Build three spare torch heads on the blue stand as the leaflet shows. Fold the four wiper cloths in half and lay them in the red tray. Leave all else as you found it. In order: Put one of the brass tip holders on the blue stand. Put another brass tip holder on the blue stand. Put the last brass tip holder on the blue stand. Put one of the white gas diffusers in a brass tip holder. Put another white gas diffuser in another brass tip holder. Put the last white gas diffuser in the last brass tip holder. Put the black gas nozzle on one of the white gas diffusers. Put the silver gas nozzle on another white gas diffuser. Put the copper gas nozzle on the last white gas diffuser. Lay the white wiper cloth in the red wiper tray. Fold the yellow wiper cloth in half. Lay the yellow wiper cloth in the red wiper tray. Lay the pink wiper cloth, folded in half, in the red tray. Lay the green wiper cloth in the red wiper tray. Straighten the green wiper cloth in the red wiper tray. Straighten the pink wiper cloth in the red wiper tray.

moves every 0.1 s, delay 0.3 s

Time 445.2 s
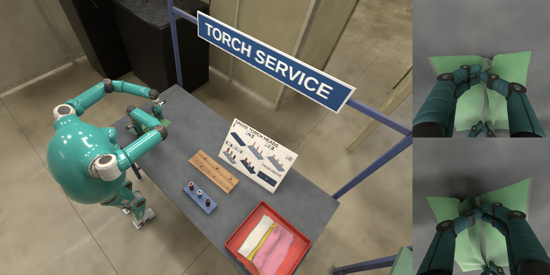C554 R376826497498600501430498572000t500495642i512507644m488506644e430756444 L408823532499600501570501428000t500505641i512493645m488493644e336752537

R493501507499500499500t500517491m500487494
R494501507
R494501506499500499500
R494501505
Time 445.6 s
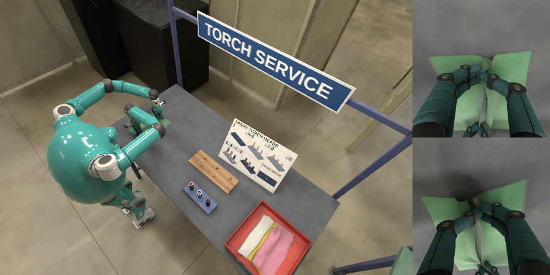C554 R374826499499600500430499572000t500495642i512506644m488506644e427756446 L408823532499600501570501428000t500505641i512493645m488493644e335752537

R496501504499500499500t500512494i500490496m500491496
R498501502t500500499i500499500m500499500
R499501501t500489503i500509502m500509502
Rt500487503i500510502m500510502
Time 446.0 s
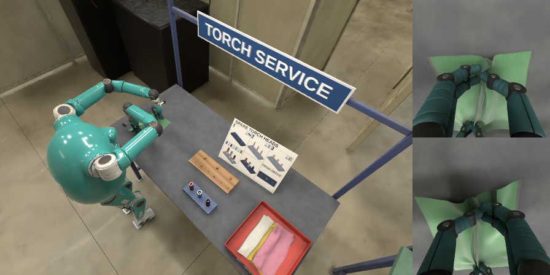C554 R371826502501600499430501572000t500495642i512507645m488506644e423756449 L408823532499600501570501428000t500505641i512493645m488493644e335752537

Rt500488503i500511502m500511502
Rt500495501i500506501m500505501
Ri500505501m500503501
Rt500498500i500506501m500505501
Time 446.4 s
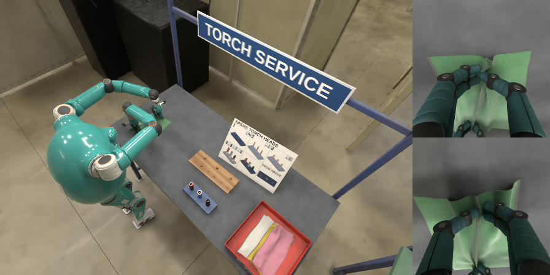C554 R371826502501600498430502572011t500485645i512513646m488513646e422756450 L408823532499600501570501428000t500505641i512493645m488493644e335752537

Ri500506501
Rt500497500i500508500m500507500
hold
Rt500497500i500508500m500507500
Ri500506501m500506501
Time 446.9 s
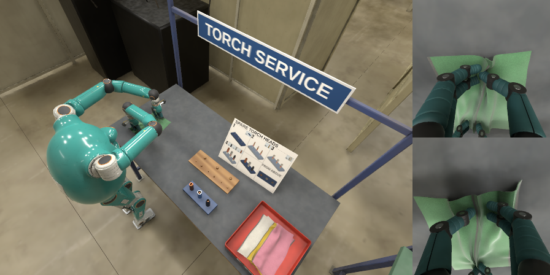C554 R371826502501600499430502572021t500480646i512519646m488518646e422756450 L408823532499600501570501428000t500505641i512493645m488493644e336752537

hold
Ri500503501
Rt500503499i500501500m500501500
Rt500506498i500497499m500497499
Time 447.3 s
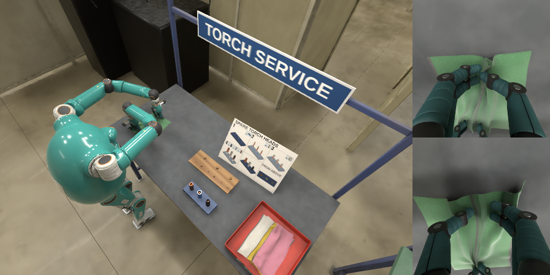C554 R371826502501600499430502572028t500478645i512524646m488523646e422756450 L408823532499600501570501428000t500505641i512493645m488493644e335752537

Rt500507498i500496499m500495499
hold
Rt500495502i500499501m500501501
hold
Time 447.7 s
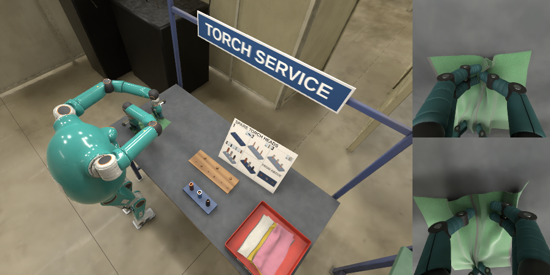C554 R371826502501600499430502572024t500481644i512523646m488522646e422756450 L408823532499600501570501428000t500505641i512493645m488493644e335752537

hold
Rt500498500
hold
Ri500501501m500502501
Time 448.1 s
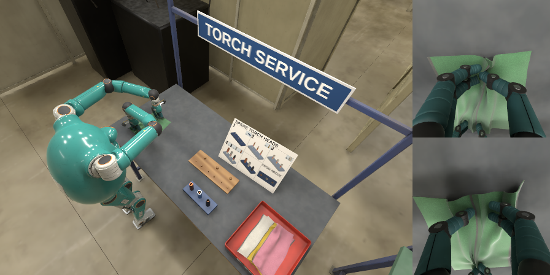C554 R371826502501600499430502572025t500479646i512521646m488520646e422756450 L408823532499600501570501428000t500505641i512493645m488493644e335752537

R500498500
R500494500t500501500i500499500m500500501
R502492499501500501500t500503499i500498499m500498499
R503493497t500501500i500498499m500498499
R505495496501500501500i500499500
R505498495502500502500
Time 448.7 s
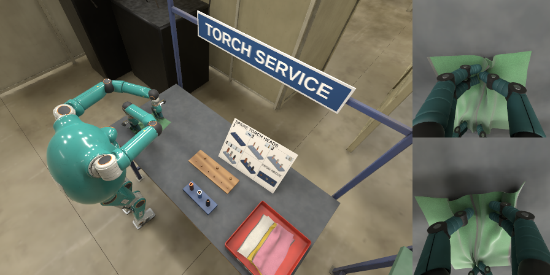C554 R371825502501600498430502572027t500478645i512522647m488522647e422755450 L408823532499600501570501428000t500505641i512493645m488493644e336752537

R505502496
R503505497
R501506499
R501507500
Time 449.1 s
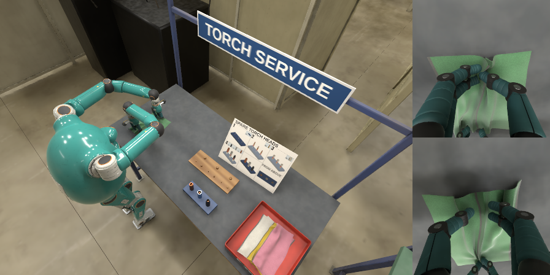C554 R373823500499600501430499572024t500479645i512520646m488520646e426754447 L408823532499600501570501428000t500505641i512493645m488493644e335752537

R500507500
R500506500
R500505500
hold
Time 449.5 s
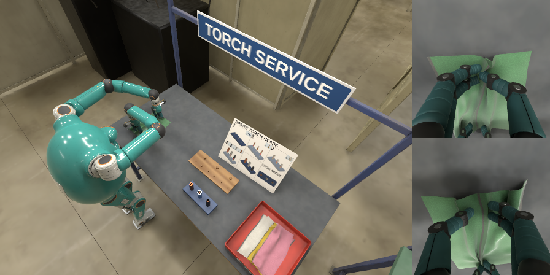C554 R374825500499600501430498572024t500479645i512520647m488520646e427756446 L408823532499600501570501428000t500505641i512493645m488493644e335752537

hold
R501503500501500501500
R502503499t500504499i500496499m500497499
R502503499t500511496i500491497m500492497
R502503499t500518493i500485495m500486495
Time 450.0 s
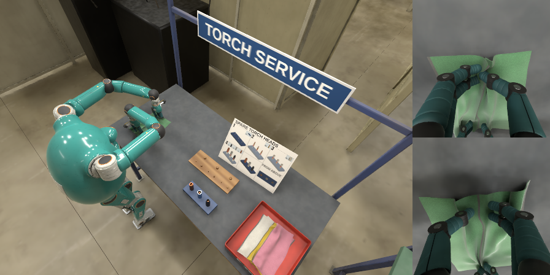C554 R374826500499600501430498572024t500479645i512520647m488520646e427757446 L408823532499600501570501428000t500505641i512493645m488493644e336752537

R502503498t500522490i500482493m500483494
R503501498t500515493i500486495m500486495
Rt500508498i500491498m500491498
Rt500505499i500495499m500493499
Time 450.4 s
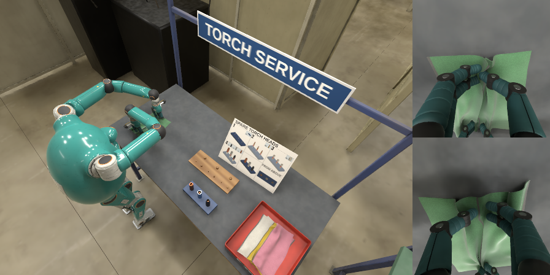C554 R374827499498600502430497572008t500488642i512513644m488514644e428757446 L408823532499600501570501428000t500505641i512493645m488493644e336752537

Rt500503500i500497500m500496500
Rt500501501i500499500m500497500
Rt500499501i500500501m500499500
Rt500498502i500501502m500500501
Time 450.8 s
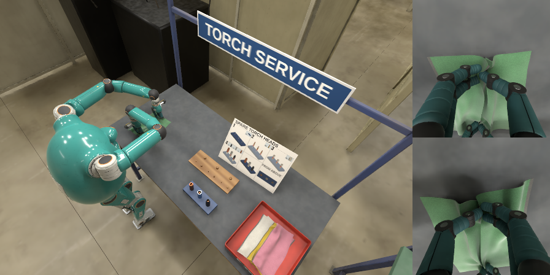C554 R375827499498600502430497572000t500493641i512507643m488509644e429757445 L408823532499600501570501428000t500505641i512493645m488493644e336752537

Rt500499501i500500501m500499500
Rt500507497i500494498m500493498
R500502500t500516491i500487494m500486494
Rt500518490i500486493m500484493
hold
Rt500513493i500489495
Rm500489495
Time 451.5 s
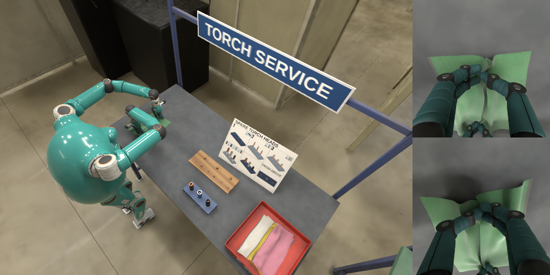C554 R375827499498600502430497572000t500497641i512503643m488507644e429757445 L408823532499600501570501428000t500505641i512493645m488493644e335752537

R500499500t500514492 L500500500
R500497500i500488495m500489495 L500499500
R500494500i500488494m500488494 L500497500
R500491500t500515491 L500494500m500514494
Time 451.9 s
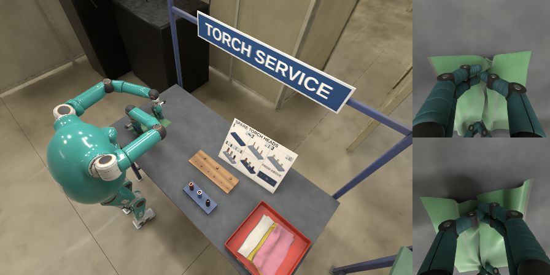C554 R375827499498600502430497572000t500498641i512502643m488503643e429757445 L408823532499600501570501428000t500505641i512493645m488493644e336752537

R499489500 L501491500t500485492
R499490500i500488494 L501491500
R500494500 L500494500i500515493m500514493
Rm500488494
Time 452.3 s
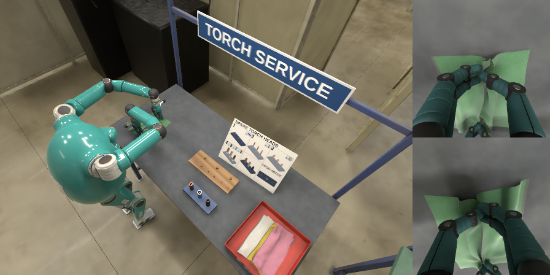C554 R375823499498600502430497572000t500498641i512502644m488502643e429755445 L408821532499600501570501428000t500504641i512493645m488493645e335750537

Rt500516491
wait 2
R500499500499500500500t500510495i500492496m500492497
Rt500498500i500502500m500502500
R500499500t500483503i500516502m500515502
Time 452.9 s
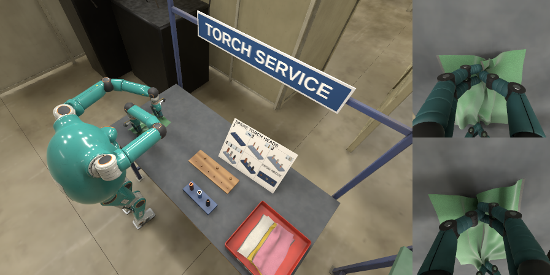C554 R375822499498600502430497572000t500498642i512502644m488502644e429754445 L408819532499600501570501428000t500504641i512493645m488493645e335749537

Rt500480503i500518502m500518502
Rt500483503i500515502m500514502
Rt500493501
hold
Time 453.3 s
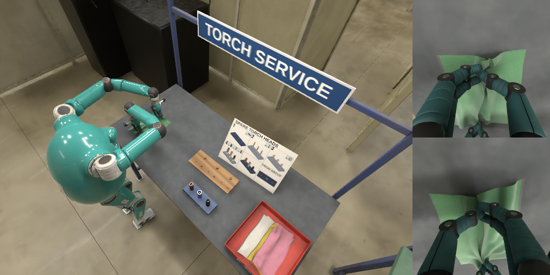C554 R375821499498600501430498572001t500491643i512509645m488509645e429754445 L408819532499600501570501428000t500504641i512493645m488493645e335749537

Rt500496500i500505500m500505500
Rt500492500i500508500m500508500
Rt500493500
hold
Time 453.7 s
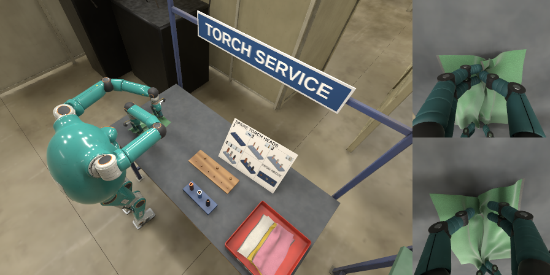C554 R375821499498600501430498572023t500479645i512519646m488519646e429754445 L408819532499600501570501428000t500504641i512493645m488493645e335749537

hold
hold
hold
hold
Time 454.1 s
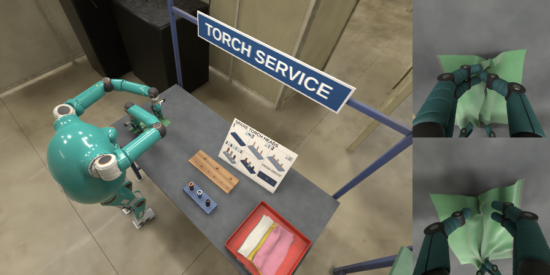C554 R375821499498600501430498572038t500472645i512527646m488527646e429754445 L408819532499600501570501428000t500504641i512493645m488493645e335750537

R501504500501500500500i500499500
R503509500501500501500e503502497
R503510499501500502500
R501509500502500502500
R500508500
R500506500t500502500i500498500m500498500
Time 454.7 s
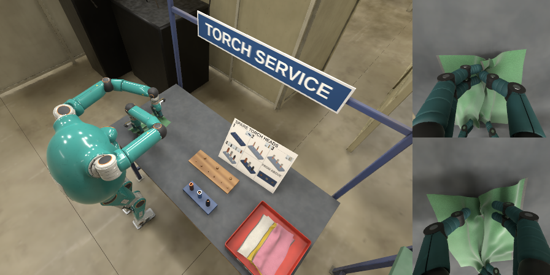C554 R376824498497600503430496572037t500472645i512526646m488527646e430755444 L408819532499600501570501428000t500504641i512493645m488493645e335749537

R499503501t500504500i500497500
R499503502t500503500
R498503502t500504499i500497499m500498499 L500501501
R498503503t500512497i500492498m500492498
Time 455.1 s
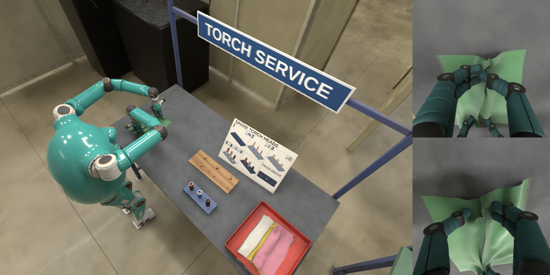C554 R376826498496600504430494572036t500472645i512525646m488526646e430756444 L408819532499600501570501428000t500504641i512493645m488493645e335749537

R497503503t500500501i500497500m500496500
R497503503t500498500i500497501m500498501
R497502503t500496501m500499502
R498503502t500507498i500497499m500497499
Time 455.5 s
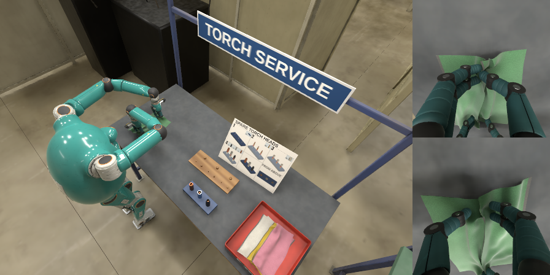C554 R375826499496600503430495572028t500476644i512520645m488521645e430756444 L408820532499600501570501428000t500504641i512493645m488493645e335750537

Rt500518495i500490496m500490496
Rt500502500i500498500m500498500
Rt500507498i500492498m500492498
R499500500t500512495i500487496m500487496
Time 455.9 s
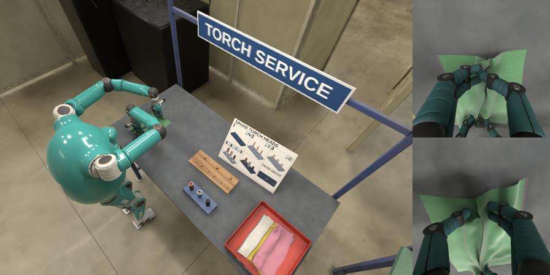C554 R374826500496600503430495572022t500478644i512516645m488517645e429757445 L408820532499600501570501428000t500504641i512493645m488493645e335750537

Rt500514495m500487496
Rt500509497i500492498m500492498
Rt500501501i500496500m500497501
Rt500498502i500499501m500500501
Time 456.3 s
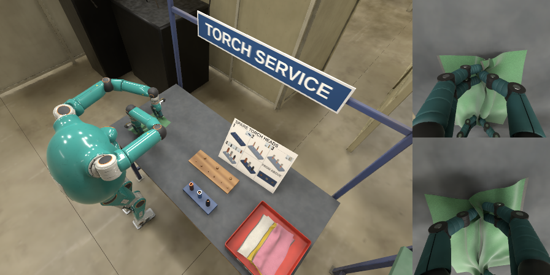C554 R374827500496600504430494572003t500488641i512507643m488508643e429757445 L408819532499600501570501428000t500504641i512493645m488493645e335750537

Rt500496503i500500502m500501502
R501502500499500499500t500496503m500502502
R501502501t500503500i500496500m500497500
R500502501499500499500t500513495i500489496m500490496
Rt500520490i500484493m500485493
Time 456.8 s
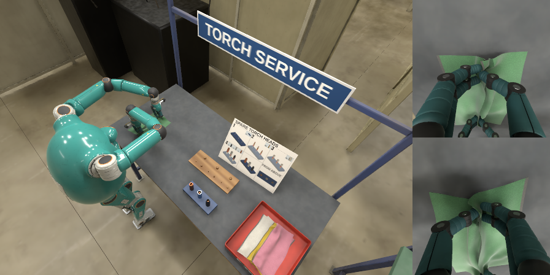C554 R374827500496600503430495572003t500486643i512506645m488507644e429757445 L408819532499600501570501428000t500504641i512493645m488493645e335750537

Rm500485493
Rt500518491i500485493
hold
hold
